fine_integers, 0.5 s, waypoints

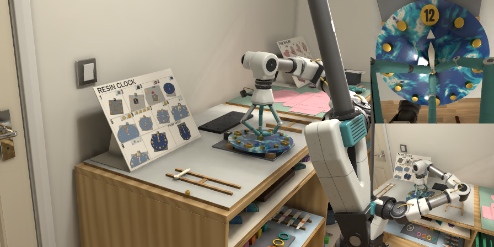R 440 -160 869, 0 0 -100, -49 -87 0, 9, tips 0 -9 165, 11 6 166, -10 6 166. Base. Camera -286 1205 1418, 59 -75 -30, -78 -62 0
44024,-15970,86934,-30366,7904,45,903,0,-918,16527,1063,605,16632,-964,599,16610,0,0,0

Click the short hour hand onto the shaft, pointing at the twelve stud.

43958,-16014,87170,-30415,7878,75,0,0,-739,16429,755,430,16534,-659,372,16563,25,32,1
